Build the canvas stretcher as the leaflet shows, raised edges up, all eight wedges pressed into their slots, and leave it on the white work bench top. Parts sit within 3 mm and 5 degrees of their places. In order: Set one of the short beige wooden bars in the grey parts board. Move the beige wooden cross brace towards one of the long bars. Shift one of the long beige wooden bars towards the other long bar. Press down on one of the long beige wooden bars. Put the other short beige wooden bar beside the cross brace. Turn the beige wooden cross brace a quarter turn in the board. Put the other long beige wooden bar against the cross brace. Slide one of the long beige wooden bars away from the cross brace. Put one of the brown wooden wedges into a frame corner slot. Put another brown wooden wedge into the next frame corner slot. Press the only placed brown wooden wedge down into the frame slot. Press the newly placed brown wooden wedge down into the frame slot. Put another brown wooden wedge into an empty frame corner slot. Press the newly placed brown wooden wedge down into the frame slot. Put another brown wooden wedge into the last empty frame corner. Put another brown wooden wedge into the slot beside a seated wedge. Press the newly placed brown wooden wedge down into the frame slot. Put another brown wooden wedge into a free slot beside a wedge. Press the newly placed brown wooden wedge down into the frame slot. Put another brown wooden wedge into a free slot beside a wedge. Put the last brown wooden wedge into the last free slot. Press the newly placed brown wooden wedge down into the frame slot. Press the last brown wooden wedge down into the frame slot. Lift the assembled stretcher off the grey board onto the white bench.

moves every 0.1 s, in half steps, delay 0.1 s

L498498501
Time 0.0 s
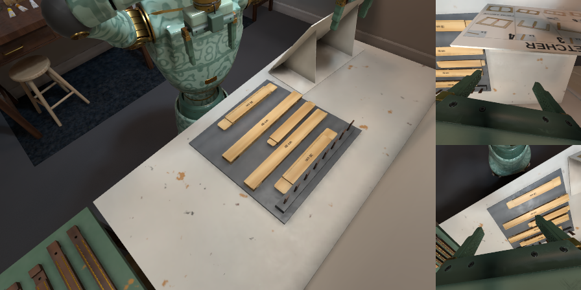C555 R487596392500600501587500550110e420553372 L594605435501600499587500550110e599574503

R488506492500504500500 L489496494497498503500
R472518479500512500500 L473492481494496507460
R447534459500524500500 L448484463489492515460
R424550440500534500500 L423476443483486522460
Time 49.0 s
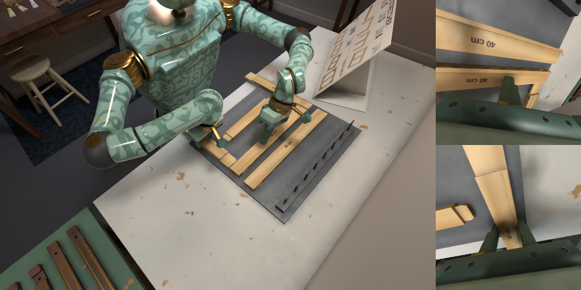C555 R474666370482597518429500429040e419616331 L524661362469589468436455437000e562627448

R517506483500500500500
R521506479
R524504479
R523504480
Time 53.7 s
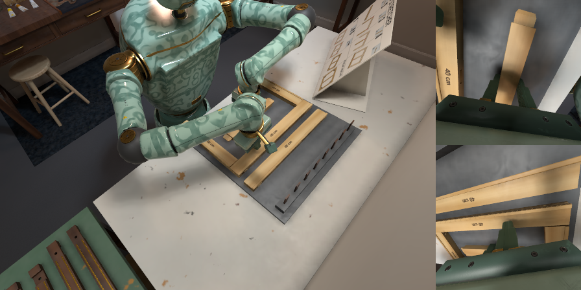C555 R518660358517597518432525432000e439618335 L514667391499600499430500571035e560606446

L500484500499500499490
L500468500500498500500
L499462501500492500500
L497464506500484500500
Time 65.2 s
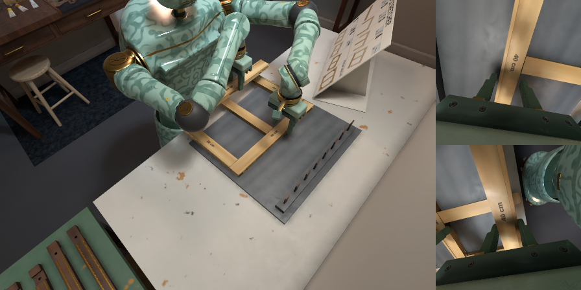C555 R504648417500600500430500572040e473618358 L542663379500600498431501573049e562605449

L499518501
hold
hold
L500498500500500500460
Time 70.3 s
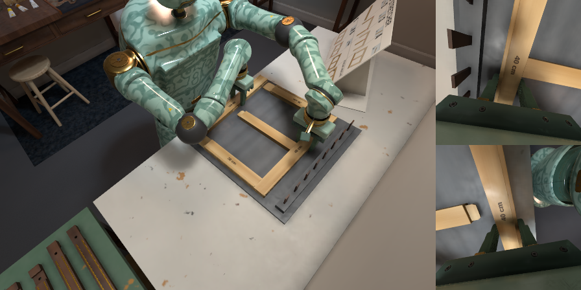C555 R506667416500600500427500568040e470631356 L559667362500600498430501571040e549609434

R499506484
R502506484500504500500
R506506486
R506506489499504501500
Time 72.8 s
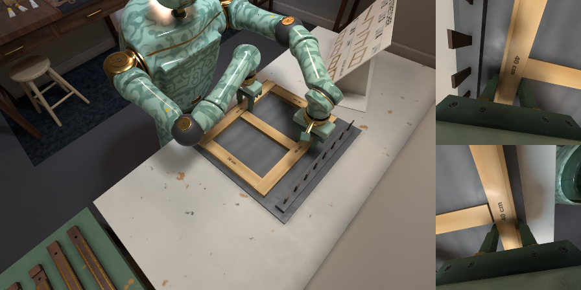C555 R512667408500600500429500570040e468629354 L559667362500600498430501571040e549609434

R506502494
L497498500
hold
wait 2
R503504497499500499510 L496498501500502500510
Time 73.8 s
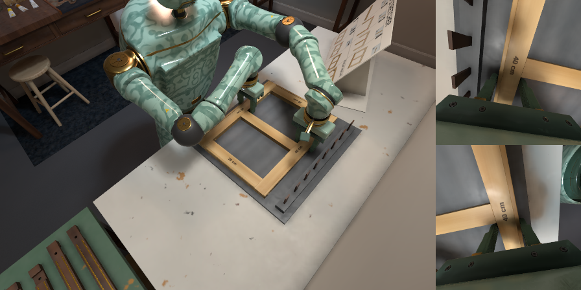C555 R513667407500600500429500570047e468629354 L559666362500600498430501572047e549609434

R499466501 L500466500
R496458499500498500500 L499450501499502499500
R489462491499494499500 L499450501499506499500
R473472473496482496460 L499454499496524496493
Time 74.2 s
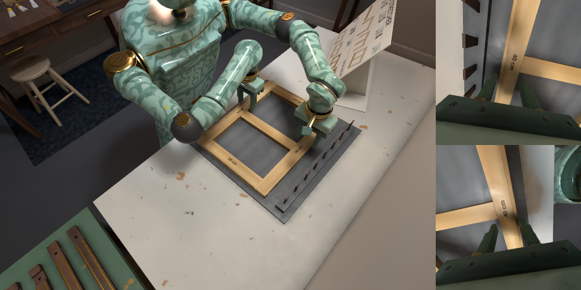C555 R513661406500600500428500570047e469625354 L559659362501600497431502572047e549606435

R454480450493464490460 L500452494492552489500
R436486429489450486474 L500452494489574480500
R423492419486442486500 L500460494489588474500
R420496413482438487500 L499472493493596470500e521480527
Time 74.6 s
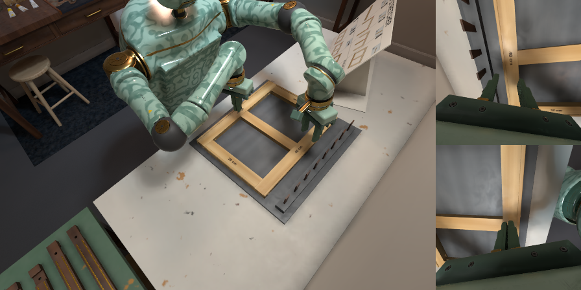C555 R502658395509599495413510547000e458620344 L559650361508599489466513593040e550600438

R419498412479438490500 L500480492496596467500e520488526
R422502417479442490500 L500490492499594462500
R430506426480448491500 L500496492500592460500
R447512446483462494500 L503504489503582463500
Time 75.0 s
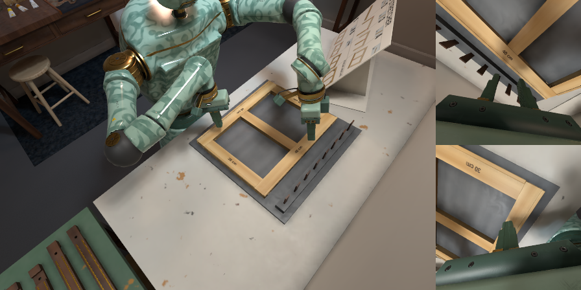C555 R486658378522597488403522505000e431617332 L559647359522594476536515592040e554596443

R469516469490478498500 L517512480506564469500
R487514487494492500500 L524514473504540479500
L524514473502518490500
L517510483
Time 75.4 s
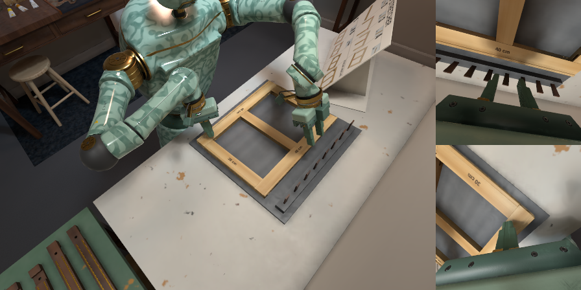C555 R480661372525596485403524489000e416618330 L563649354529590468572502570040e555596444

L509504494499500499500
hold
hold
hold
hold
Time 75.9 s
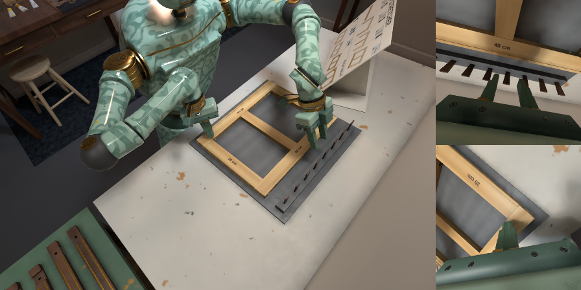C555 R480661372525596485403524489000e416618330 L564650352529590467572502569040e554598442

L503502497492500491500
L507506493482498481500
L514512489469498466500
L519514485458498454500
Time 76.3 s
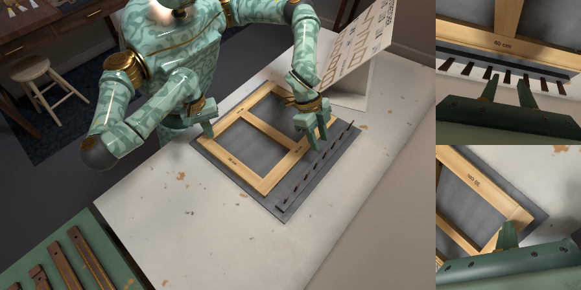C555 R480661372525596485403524489000e416618330 L566651351537584460571502570040e556598444

L517514483455500454500
L514514483462500464500
L510512487476500479500
L506508492489500489500
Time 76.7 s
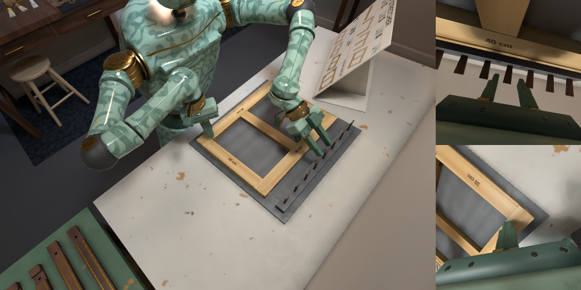C555 R480661372525596485403524489000e416618330 L569655348557556441571501570040e558600446

hold
L500500500499500499460
hold
hold
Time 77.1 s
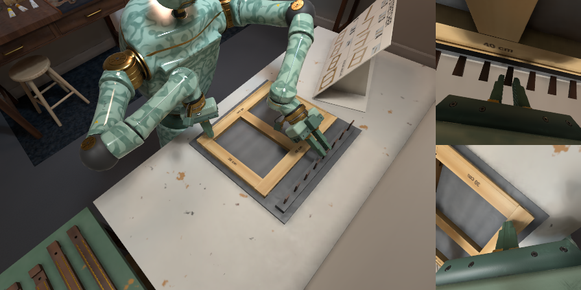C555 R480661372525596485403524489000e416618330 L569655347559553439571501570017e558602445

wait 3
L500496503
L501486501
L497474503503500503500
L481464513508498514500e501478510
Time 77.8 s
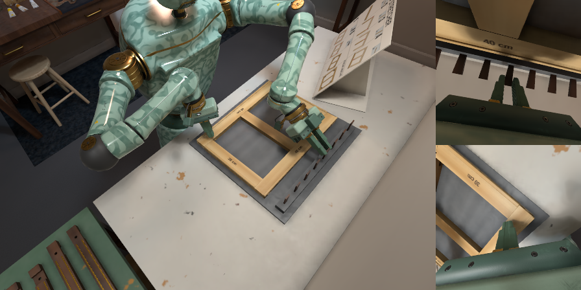C555 R480661372525596485403524489000e416618330 L570654347559553439571501570017e558602446

L462460529515496530500
L430472555528492554500
L402484574539488574500
L380494578547486582500
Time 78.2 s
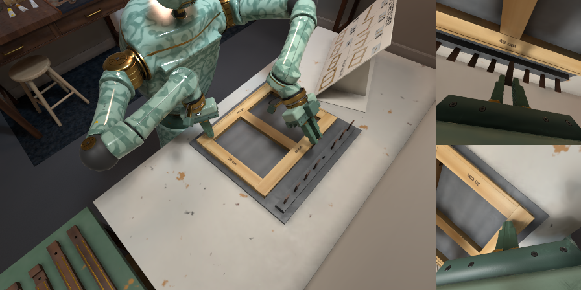C555 R480661372525596485403524489000e416618330 L560647355544575450567510574017e559595449

L372496572550486582500
L367506544547488571500
L363516517543488561500
L357524500541488553500
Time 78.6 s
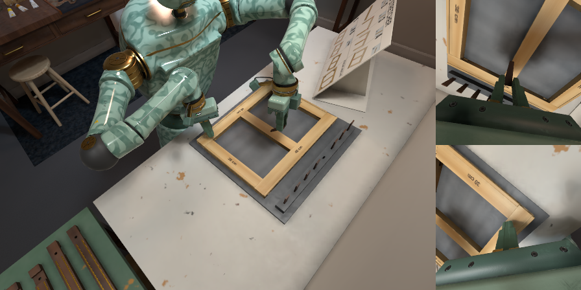C555 R480661372525596485403524489000e416618330 L534648367500598483552515584017e557593447

L360526492538488547500
L366526489535490544500
L377528489534490540500
L411536492525494529500
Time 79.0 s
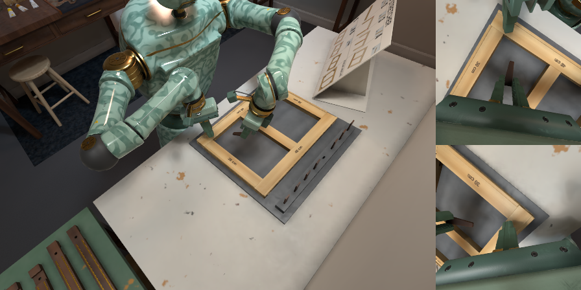C555 R480661372525596485403524489000e416618330 L506653366468594509542506591017e544602432

L446544497514496517500
L479540501
L494530503
L499516501500500500500
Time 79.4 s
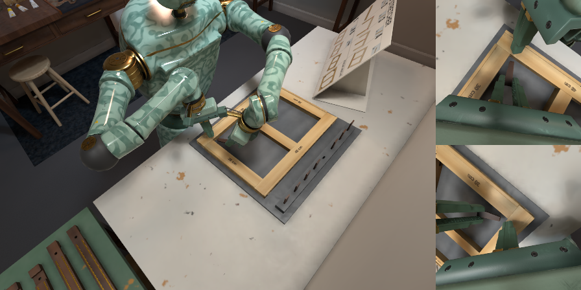C555 R480661372525596485403524489000e416618330 L496662365457589517539501592017e537610426

hold
hold
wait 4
L501498501
hold
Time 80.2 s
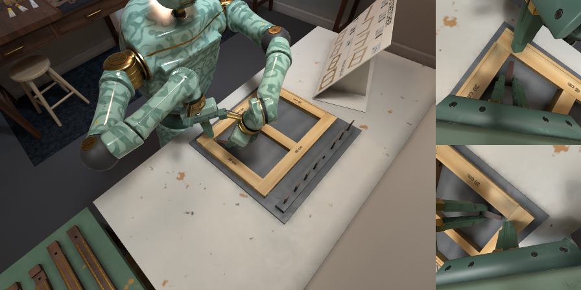C555 R480661372525596485403524489000e416618330 L496663365457589517539501592017e537612426

hold
hold
R497504506501500501500 L500510503500502500500
R494510508501498504500 L499518504
R496512507 L497516506
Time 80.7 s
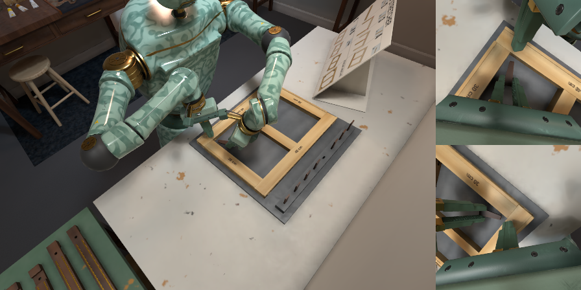C555 R480661373524596485403523489000e416618330 L496664365457589517540501592017e537612426

R499508501
R499506501 L496502504
L494500503
L494496503
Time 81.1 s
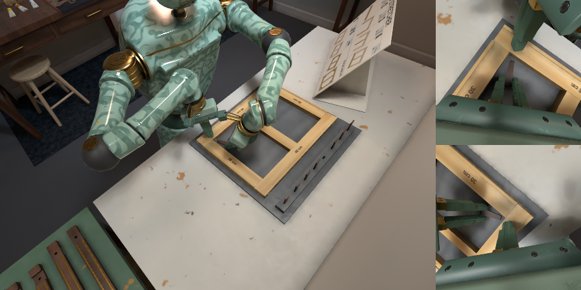C555 R480662373524596485403522489000e417619330 L496666366457589517540501592017e538613426

L497492503
L497494503
L496496504
L491498506
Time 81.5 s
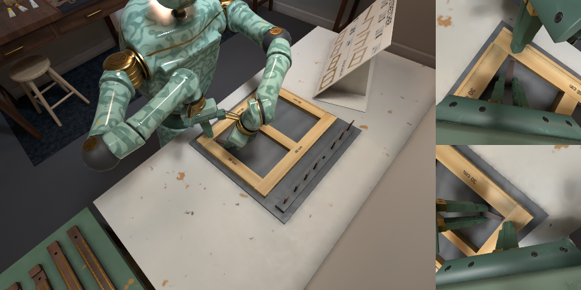C555 R480662373524596485403522489000e417619330 L495665367457589517540501592017e538613426

L491498508
L490500507
L489500506
hold
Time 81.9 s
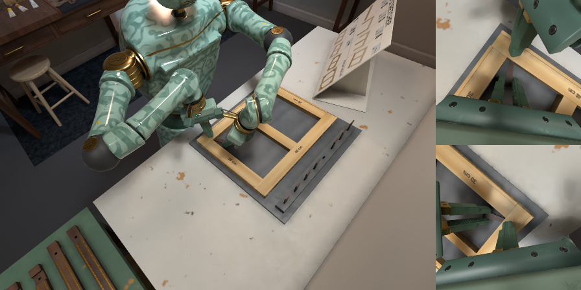C555 R480662373524596485403522489000e417619330 L493665368457589517539501592017e539613427

L496498501500502500500
hold
hold
hold
R499494501 L500498500500500500510
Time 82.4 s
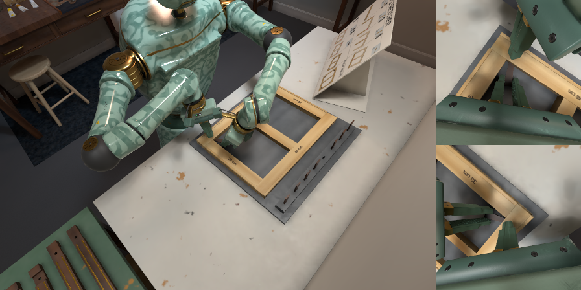C555 R480662373524596485403522489000e417619330 L493665368458589517540501592017e539613427

R497484503 L501498501500500500505
R499484501 L500490503
L500482503
L500474500
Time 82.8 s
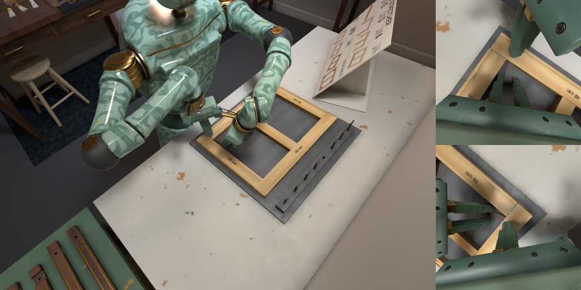C555 R480660373523596486403522489000e417617330 L493664368458589517540501592022e539613427

L501468501
L504462501499500499500
R499498501500504500500 L516460502496502496500
R504498504504514501500 L550458499487506487500
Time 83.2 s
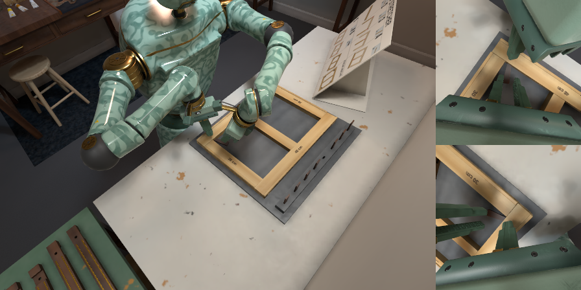C555 R480660373523596486403522489000e417617330 L494657368458589517540502591022e539609427

R511498509511530503540 L586458499480510477518
R521498513520554509540 L613464501475512469500
R528496514525572514540 L627472501473514464500
R534500517524582519540 L634476500472516463500
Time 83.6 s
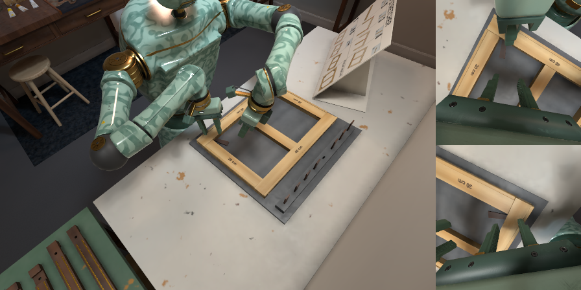C555 R483660375516598490403518519052e422619331 L512649368475597505548508588040e545600433

R534504517521582519535 L636482498472518460500e542474548
R527504516514566514500 L637488500474518459500
R515502510508544511500 L637496500475518457500
R507500504503522506500 L634498500476516456500
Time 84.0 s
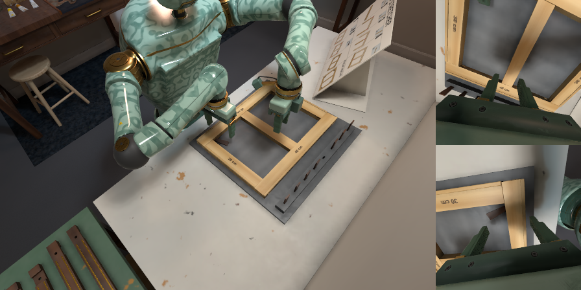C555 R489660378501600499425501566088e434623333 L541646367502599487561509579040e554594444

L632502497478516457500
R499500501500500500500 L617506488483512466500
L598512480489508474500
L565514475493504484500
